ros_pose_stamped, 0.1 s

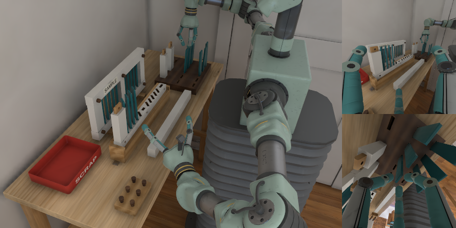R 422 -505 161, 1 16 -99, -100 10 0, 27, tips 0 -22 146, 19 11 146, -19 11 147. L 321 234 197, 56 -83 6, -74 -46 50, 142, tips 0 82 147, 71 -41 147, -71 -41 147. Base. Camera 124 945 847, 20 -76 -61, -96 -27 2
right_pose: {position: {x: 0.4223, y: -0.5047, z: 0.1607}, orientation: {x: -0.670, y: 0.738, z: 0.054, w: 0.057}}
right_gripper: {position: 0.0274}
right_thumb: {thumb_x: 0.0000, thumb_y: -0.0221, thumb_z: 0.1465}
right_index: {index_x: 0.0185, index_y: 0.0108, index_z: 0.1464}
right_middle: {middle_x: -0.0186, middle_y: 0.0109, middle_z: 0.1466}
left_pose: {position: {x: 0.3205, y: 0.2342, z: 0.1968}, orientation: {x: 0.668, y: -0.155, z: 0.531, w: 0.497}}
left_gripper: {position: 0.1421}
left_thumb: {thumb_x: 0.0000, thumb_y: 0.0820, thumb_z: 0.1466}
left_index: {index_x: 0.0711, index_y: -0.0410, index_z: 0.1465}
left_middle: {middle_x: -0.0711, middle_y: -0.0410, middle_z: 0.1465}
base: {forward: 0.0000, left: 0.0000, turn_left: 0.000}

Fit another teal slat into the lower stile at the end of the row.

right_pose: {position: {x: 0.4217, y: -0.5047, z: 0.1565}, orientation: {x: -0.670, y: 0.738, z: 0.054, w: 0.057}}
right_gripper: {position: 0.0276}
right_thumb: {thumb_x: 0.0000, thumb_y: -0.0222, thumb_z: 0.1465}
right_index: {index_x: 0.0186, index_y: 0.0110, index_z: 0.1463}
right_middle: {middle_x: -0.0186, middle_y: 0.0111, middle_z: 0.1465}
left_pose: {position: {x: 0.3204, y: 0.2340, z: 0.1969}, orientation: {x: 0.668, y: -0.155, z: 0.531, w: 0.497}}
base: {forward: 0.0000, left: 0.0001, turn_left: 0.000}
